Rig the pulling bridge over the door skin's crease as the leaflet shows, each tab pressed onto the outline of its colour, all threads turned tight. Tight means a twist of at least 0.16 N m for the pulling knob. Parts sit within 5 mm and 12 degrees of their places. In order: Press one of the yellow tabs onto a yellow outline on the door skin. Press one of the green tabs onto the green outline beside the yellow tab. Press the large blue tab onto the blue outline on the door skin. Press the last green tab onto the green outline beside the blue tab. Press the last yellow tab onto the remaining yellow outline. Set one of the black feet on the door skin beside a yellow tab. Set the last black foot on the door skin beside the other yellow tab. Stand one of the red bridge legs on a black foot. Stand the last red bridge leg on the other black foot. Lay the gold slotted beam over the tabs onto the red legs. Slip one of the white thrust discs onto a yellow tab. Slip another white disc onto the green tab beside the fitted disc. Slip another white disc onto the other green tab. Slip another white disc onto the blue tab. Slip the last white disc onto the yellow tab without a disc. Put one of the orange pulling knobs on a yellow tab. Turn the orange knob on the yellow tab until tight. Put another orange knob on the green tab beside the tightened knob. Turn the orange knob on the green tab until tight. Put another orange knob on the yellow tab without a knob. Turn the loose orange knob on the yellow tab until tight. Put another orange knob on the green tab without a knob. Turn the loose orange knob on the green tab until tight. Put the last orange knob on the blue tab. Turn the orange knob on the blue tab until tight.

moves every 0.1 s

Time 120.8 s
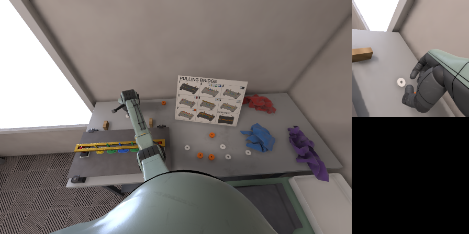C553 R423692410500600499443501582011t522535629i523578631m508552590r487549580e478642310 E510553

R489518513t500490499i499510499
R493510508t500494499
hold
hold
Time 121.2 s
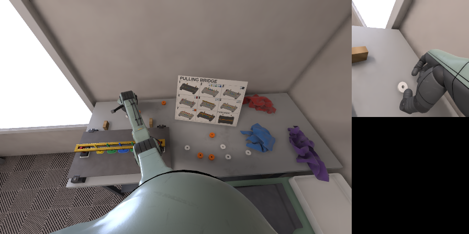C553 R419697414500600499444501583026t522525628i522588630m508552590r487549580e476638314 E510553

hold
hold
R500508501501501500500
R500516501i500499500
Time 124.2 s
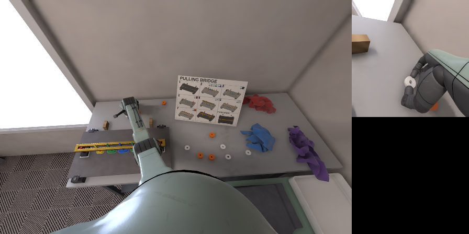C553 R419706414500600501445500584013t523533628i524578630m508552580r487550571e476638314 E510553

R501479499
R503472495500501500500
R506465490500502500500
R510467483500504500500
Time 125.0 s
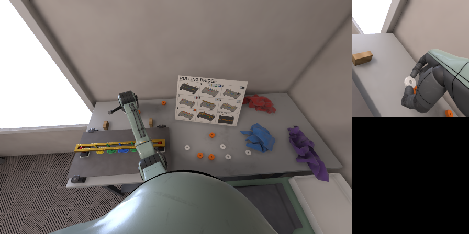C553 R428682401499600502454498589013t523534628i524578630m508553578r487550570e481650300 E510553

R523478464499508499500
R525477460499509500500
R527478457498510500500
R528478454498510499500
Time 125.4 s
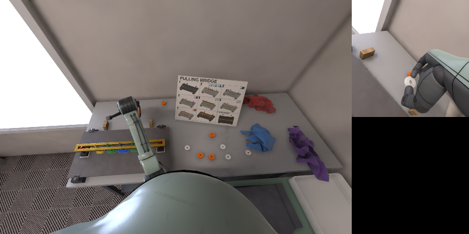C553 R439672384498600502467497594013t523534628i524578630m508553578r487550570e487658288 E510553

R530479452499510499500
R531481451499511499500
R531484451498511499500
R530491453498511499500
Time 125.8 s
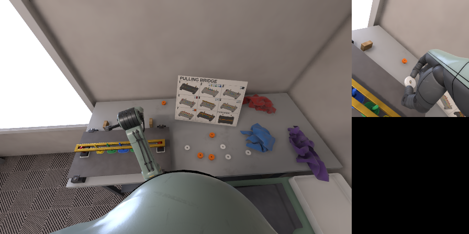C553 R451664365499600503481497598013t523534628i524578630m508553578r487550570e492663274 E510553

R526499459498509499500
R518511471498506499500
R511521482499504499500
R505523492
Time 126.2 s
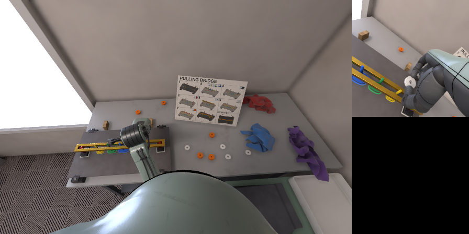C553 R461667348499600502494498600013t523534628i524578630m508553578r487550570e499667260 E510553

R502518498
R500510500
hold
hold
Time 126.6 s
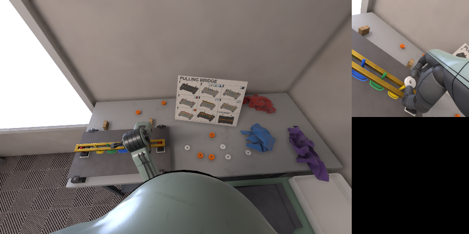C553 R461672347500600502494498600013t523534628i524578630m508553578r487550570e501667256 E510553

R500501500
R501506500
R502512500500501499500
R501513500
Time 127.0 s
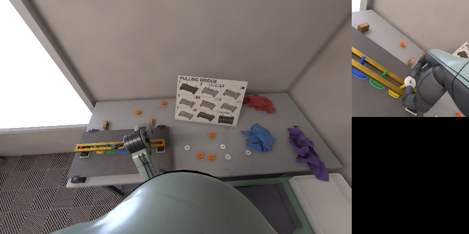C553 R462675347501600502495498600013t523534628i524578630m508553578r487550570e502667255 E510553

R500512500501500500500
R500510500
R500508500
R500509500
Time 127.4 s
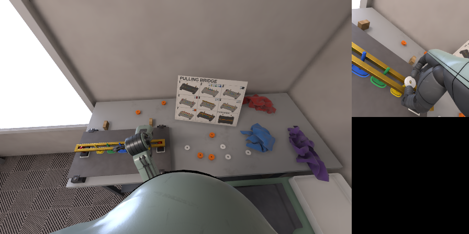C553 R462680348501600502495498600013t523534628i524578630m508553578r487550570e503667252 E510553

R500512500t500501500i500495498m500501499r500501499
R500511500
R500507500
R500503500
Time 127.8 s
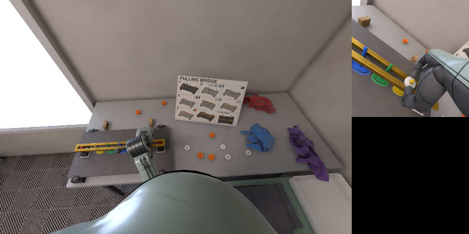C553 R462684348501600502495498600014t523533629i523578630m508554578r487551569e505667250 E510553

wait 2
Ri500498499
Rt500500501i500499500
Rt500499500i500501500
hold
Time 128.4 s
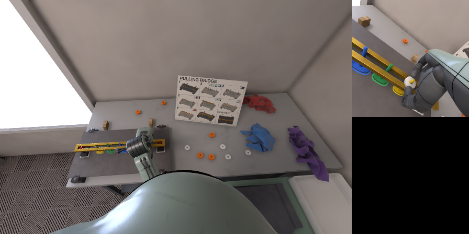C553 R462684348500600502495498600015t523532629i523579631m508554577r487551569e505667250 E510553

R500500500t500498500i500501500
Rt500498500i500501500
Rt500494502i499506500m500500501r500500501
Rt500496500m500499506r500498505
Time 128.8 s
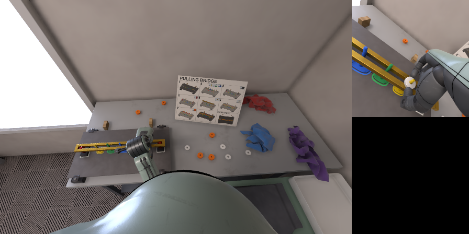C553 R462684348500600502495498600021t523529630i523583631m508554578r487551569e505667250 E510553

Rm500500507r500499506
Rt500499499i500501500m500500507r500499507
Rt500500499m500499506r500499506
Rm500499505
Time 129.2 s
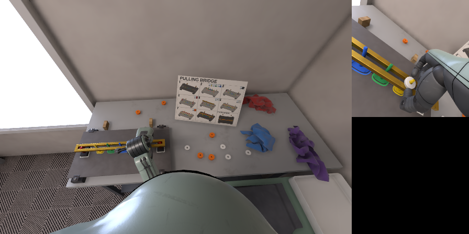C553 R462684348501600502495498600023t523527629i522585631m508553587r487549578e505667250 E510553

hold
R500499500r500500501
R500495500
R500488500r500500501
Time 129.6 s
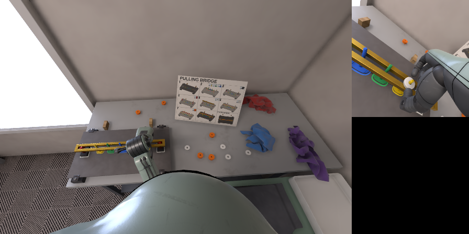C553 R462683348500600502495498600023t523527629i522585631m508552589r487548579e504667250 E510553

R500483500
R500483500
R500488500
hold
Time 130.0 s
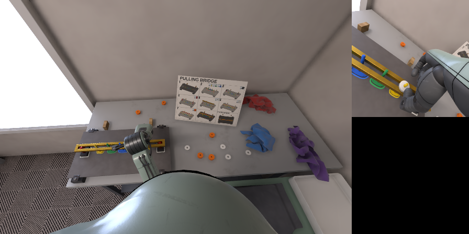C553 R462676348500600503495497600023t523527629i522585631m508552589r487548580e503667253 E510553

hold
hold
R500500500
R500498500
R500493500e500493500
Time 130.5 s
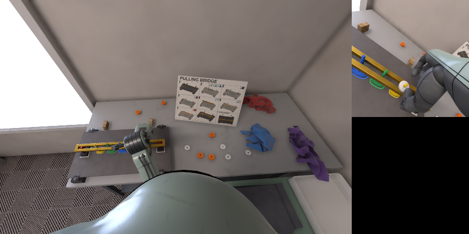C553 R462676348501600502495498600023t523527629i522585631m508552589r487548580e502668254 E510553

R500486500e500485500
R500480500e500481501
R500476500e498480503
R500476500e499480503
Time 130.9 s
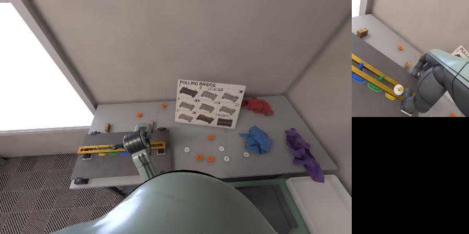C553 R462674348500600503495498600023t523527629i522585631m508552589r487548580e502668255 E510553

R500479500e500480501
R500481500e500480500
R500481500e500480500
R500480500e500480500
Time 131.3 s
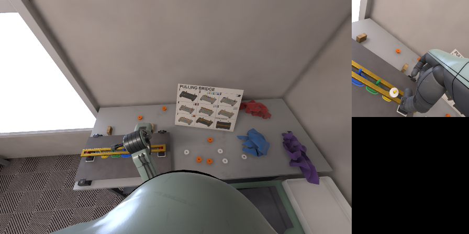C553 R462674348501600502495498600023t523527629i522585631m508552589r487548580e502668255 E510553

R500480500e500480500
R500481500e500480499
R500481500e500480500
R500483500e501480499
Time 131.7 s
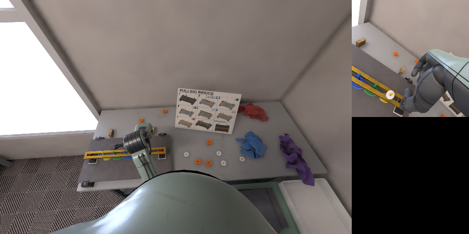C553 R462675348501600502495498600023t523527629i522585631m508552589r487548580e502668255 E510553

R500488500e502482496
hold
hold
hold
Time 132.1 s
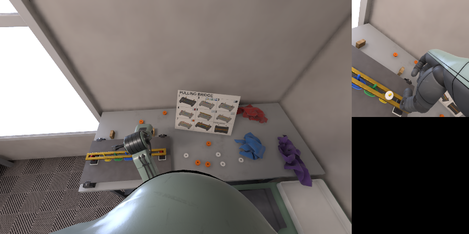C553 R462676348501600502495498600023t523527629i522585631m508552589r487548580e503667254 E510553

hold
R500499500
R501500500t500499500i500502500
R507504501500498500500t500498500
R515510503499496500500
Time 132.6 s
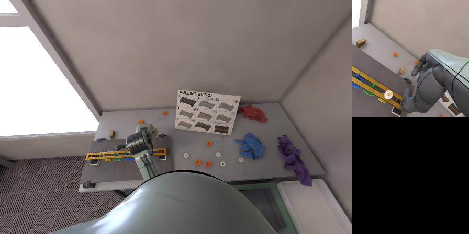C553 R464678348501600502492498600025t522526629i522587631m508552589r487548580e503667253 E510553

R526517506499493501500
R534523507499491501500
R539527507499490500500
R541530507500489500500
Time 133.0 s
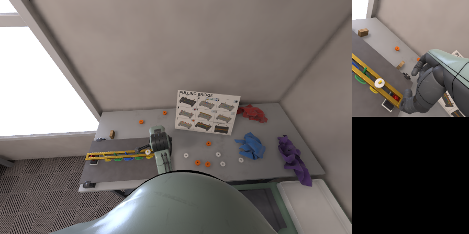C553 R479688351499600500478500598025t522525629i522587631m508552589r487548580e506667247 E510553

R541532506500489500500
R542534505500490500500
R542536503500490499500
R542537501500490499500
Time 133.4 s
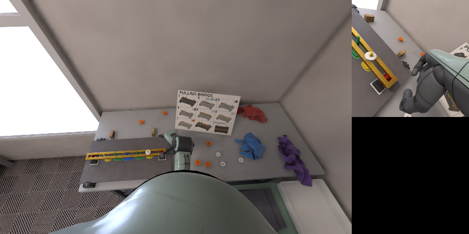C553 R498704353499600499462501592025t522525629i522587631m508552589r487548580e505667244 E510553

R542538500500490499500
R541539500501490499500
R537537499501491499500
R532532498500493499500
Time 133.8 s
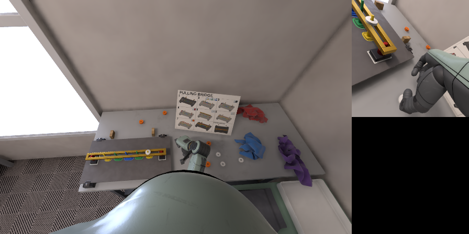C553 R515721352499600500449500586025t522525629i522587631m508552589r487548580e505667248 E510553

R525524499500495499500
R516516499500496499500
R508508499
hold
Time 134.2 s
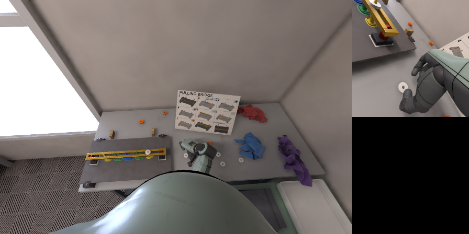C553 R522727352499600499445500583025t522525629i522587631m508552589r487548580e507667251 E510553

R500500500
hold
hold
R500505501
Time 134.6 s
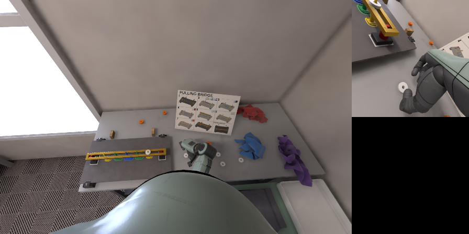C553 R522728352500600499445500583025t522525629i522587631m508552589r487548580e507667252 E510553

R501513501501500500500
R501518500
R500520500
R500518500
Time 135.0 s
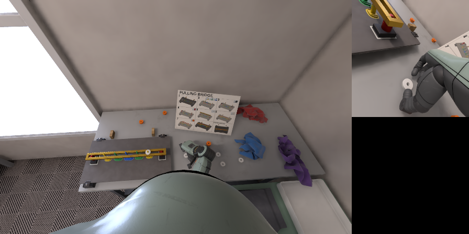C553 R522736352500600500445500583025t522525629i522587631m508552589r487548580e507667252 E510553

R500514500
R500508500
hold
hold
Rt500503500i500498500
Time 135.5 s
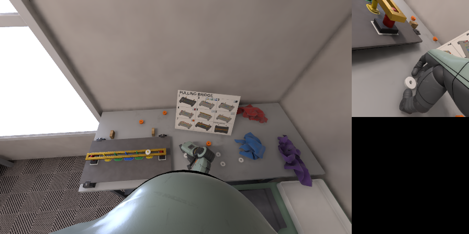C553 R522739352500600501445499583025t522525629i522587630m508552589r487548580e507667253 E510553

Rt500505500i500495500
hold
Rt500504500i501496501
Ri501496501
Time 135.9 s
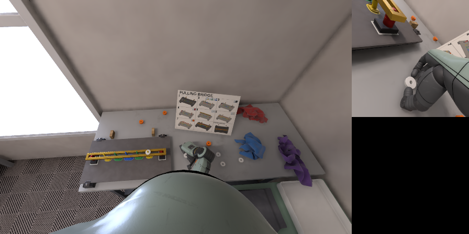C553 R522739352500600500445499583017t523531629i523582630m508552589r487548580e507667252 E510553

Ri501496501
Rt500502500i500495500
Rt500503500i500495500
Rt500500499i500499499
Rt500502499i500498499m500500497r500500497
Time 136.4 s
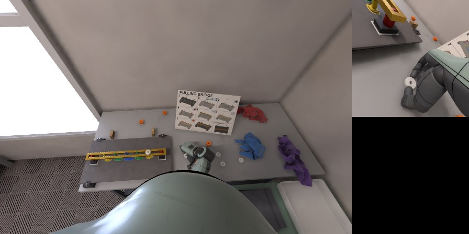C553 R522739352500600500445500583015t522531629i523578630m508552589r487548580e507667253 E510553

Rm500500496r500500496
Rt500504499i500497499
Ri501496499m500500496r500500496
Rm500500496
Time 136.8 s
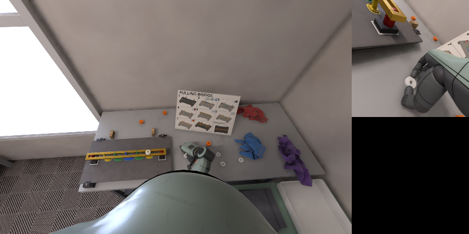C553 R522739352500600500445500583013t522533629i523578630m508553584r487548575e507667252 E510553

Rm500500496r500500497
R500499500m500500496r500501497
R500494500
R500487500m500501497r500501497
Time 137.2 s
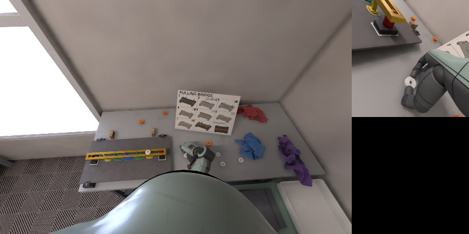C553 R522737352500600500445500583013t523533629i524578630m508553579r487549571e507667252 E510553

R500483500
R498479500r500501498
R493470500499501500500
R484464501499503500500
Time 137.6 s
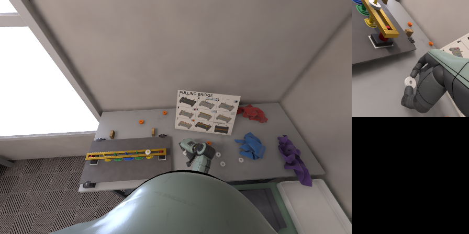C553 R520725352500600500446500584013t523533629i524578630m508554578r487550569e506667251 E510553

R469463501499505500500
R457465501499507500500
R452470501499508500500
R451474500499509501500
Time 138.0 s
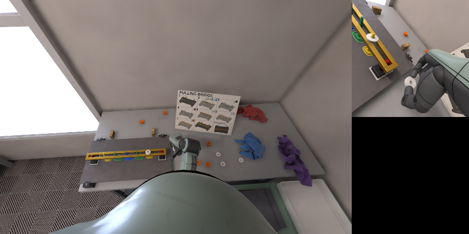C553 R501710353501600499456502590013t523533629i524578630m508554578r487550569e505667246 E510553

R452477499499509501500
R453478498500509501500
R453479497500509501500
R453480496500509501500
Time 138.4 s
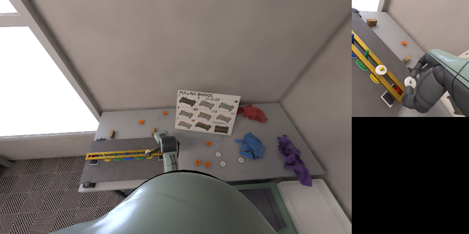C553 R479701352501600498469502595013t523533629i524578630m508554578r487550569e506667244 E510553

R453481495501509501500
R454483494501509501500
R455485494500509501500
R455489493500509501500
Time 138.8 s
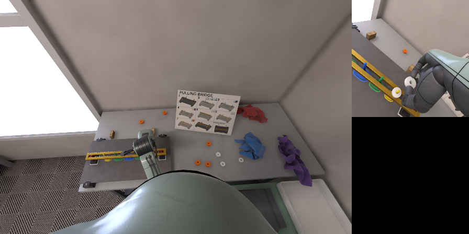C553 R459693349500600499484501599013t523533629i524578630m508554578r487550569e505667249 E510553

R456494493501509500500
R466505494501507500500
R478517496500504501500
R489521498500502501500
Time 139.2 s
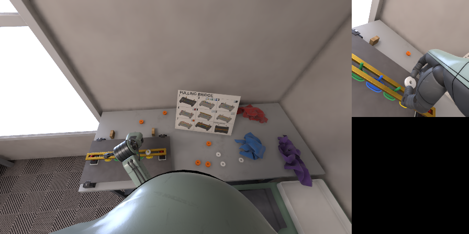C553 R445697347500600501493500600013t523533629i524578630m508554578r487550569e502667253 E510553

R497518499
R501511500
R501504500
hold
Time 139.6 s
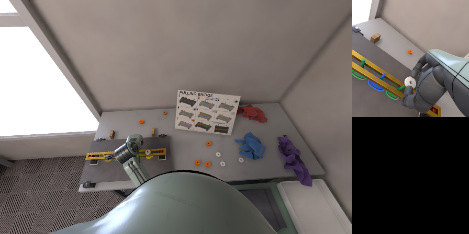C553 R445701347500600500493500600013t523533629i524578630m508554578r487550569e503667252 E510553

hold
R500507501499500500500
R500514501
R500515500
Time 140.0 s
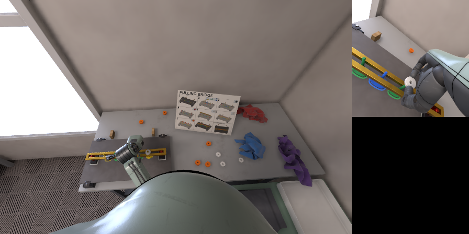C553 R445705347500600499494501600013t523533629i524578630m508554578r487550569e503667252 E510553

R500513500
R500511500
R500509500
R501510499
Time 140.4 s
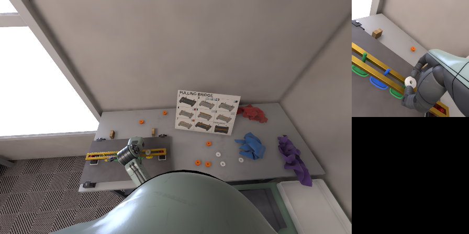C553 R445710347500600500493500600013t523533629i524578630m508554578r487550569e504667251 E510553

R501512499
R500511500
R500508501
hold
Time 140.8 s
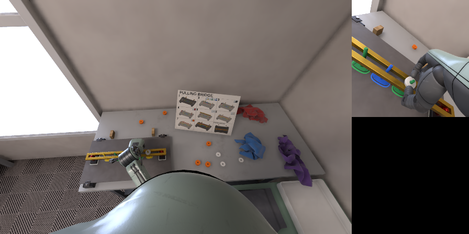C553 R445714347500600500493500600013t523533629i524578630m508554578r487550569e504667250 E510553

hold
hold
Rt500502499i500497499
Rt500501500i500499500
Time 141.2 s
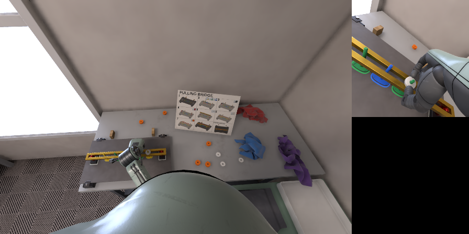C553 R445714347500600500493500600013t523533629i524578630m508554578r487550569e504667250 E510553

Rt500499500i500501500
hold
Rt500499500i500501500
Rt500499500i500501500
Rt500496500i500503500
Rt500493501i499506500m500499503r500499503
Rt500495500i499507500m500499507r500499506
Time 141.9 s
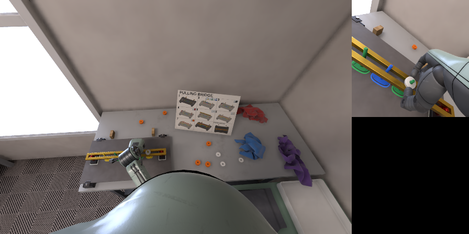C553 R445714347500600500493500600020t522528629i523582630m508553578r487550569e504667250 E510553

Rt500499500i499503500m500499509r500498507
Rt500501499m500500507r500499507
Rm500500505
Rr500500503
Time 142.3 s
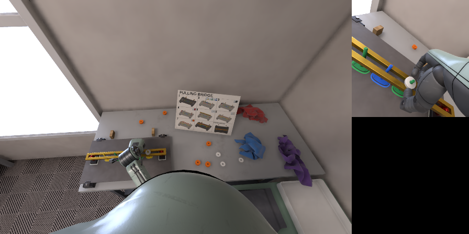C553 R445714347500600500493500600023t522527629i522585630m508552588r487548578e504667250 E510553

hold
R500498500
R500490500
R500481500t500498500i500502500
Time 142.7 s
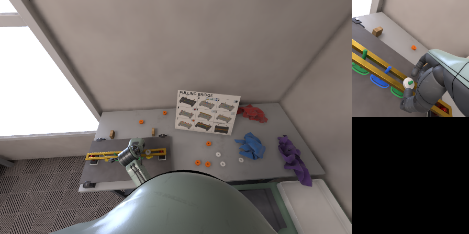C553 R445711347500600500494500600023t522527628i522585630m508552589r487548579e504667250 E510553

R503473501
R509470502499501500500
R523477505499502500500
R537487508499503500500
